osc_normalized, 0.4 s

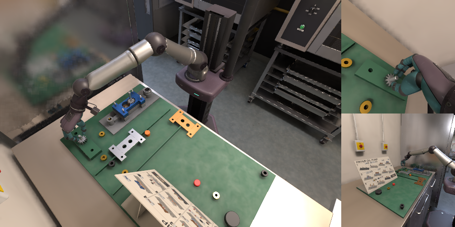R 786 -129 86, 0 1 -100, 100 0 0, 20, tips 16 29 124, 24 64 125, 6 64 125, -10 40 66, -22 39 59. Base. Camera 849 449 817, -47 -38 -79, -65 76 2

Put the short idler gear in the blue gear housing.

[0.000, -0.003, -0.022, 0.000, 0.000, 0.000, 0.85, -0.001, 0.030, 0.000, 0.000, -0.032, 0.000, 0.000, -0.040, 0.000, 0.000, 0.000, 0.000, 0.000, 0.000, 0.000, 0.000, 0.000, 0.000]
